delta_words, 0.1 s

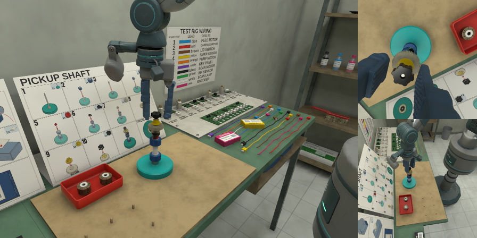R -64 261 598, 0 100 1, -100 0 -3, 38. Base. Camera 1248, 3 41 91, 100 -6 0

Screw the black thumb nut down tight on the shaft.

R right 2 near 9 ccw 29 B500500500
